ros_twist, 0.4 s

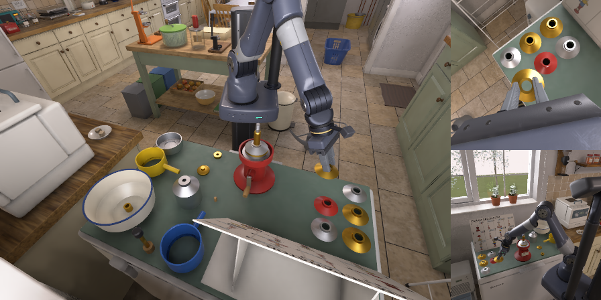R 500 312 126, 25 35 -90, 82 -57 1, 29. Base. Camera 991 58 645, -71 -12 -69, -12 99 -5

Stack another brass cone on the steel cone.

twist: {linear: {x: -0.009, y: -0.123, z: 0.189}, angular: {x: 0.00, y: 0.00, z: 0.00}}
gripper: {position: 0.000}
cmd_vel: {linear: {x: 0.000, y: 0.000}, angular: {z: 0.000}}
